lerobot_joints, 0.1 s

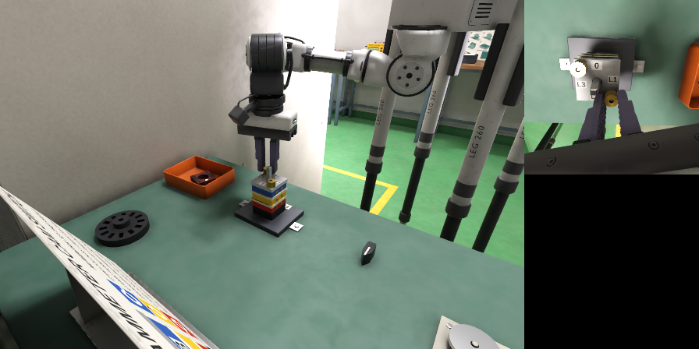R joints 56 94 -82 117 -82 96 -157, 671 19 110, -1 0 -100, 62 -79 0, 17. Torso joints 633. Base. Camera 945 510 390, -41 -78 -47, -88 48 -1
{"j1.pos": 56.0, "j2.pos": 94.0, "j3.pos": -81.6, "j4.pos": 116.7, "j5.pos": -82.4, "j6.pos": 95.9, "j7.pos": -156.7, "grip.pos": 15, "t1.pos": 632.6, "forward.pos": 0.0, "left.pos": 0.0, "turn_left.pos": 0.0}

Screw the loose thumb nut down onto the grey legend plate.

{"j1.pos": 56.0, "j2.pos": 94.4, "j3.pos": -81.8, "j4.pos": 116.7, "j5.pos": -82.1, "j6.pos": 95.5, "j7.pos": -149.8, "grip.pos": 0, "t1.pos": 632.6, "forward.pos": 0.0, "left.pos": 0.0, "turn_left.pos": 0.0}
